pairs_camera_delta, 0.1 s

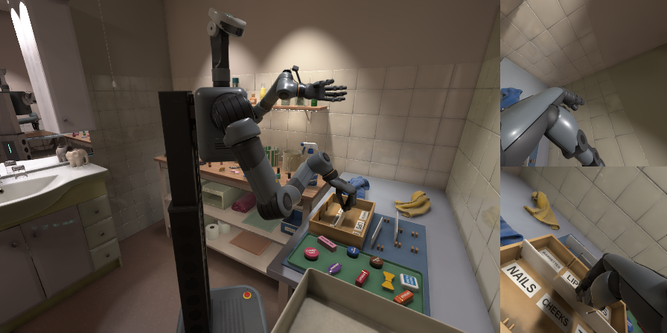R 400 167 951, 7 96 27, 89 6 -45, 0, tips 15 41 124, 24 50 125, 6 51 124, -13 49 121. L 365 -335 942, 70 9 -71, -71 -8 -70, 96, tips 17 13 122, 29 -106 123, 6 -107 125, -18 -107 121. Base. Camera 552, -1 -95 -32

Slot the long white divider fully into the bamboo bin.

R: position x=+1 y=+10 z=+4 rotation rx=-0.1 ry=-0.1 rz=+0.3 thumb thumb_x=+2 thumb_y=+7 thumb_z=-2 index index_x=+0 index_y=-5 index_z=-2 middle middle_x=+0 middle_y=-1 middle_z=-1 ring ring_x=+0 ring_y=-1 ring_z=+0 | L: position x=+1 y=+0 z=+1 rotation rx=+0.0 ry=+0.0 rz=+0.1 | base forward=+0 left=+0 turn_left=+0.0
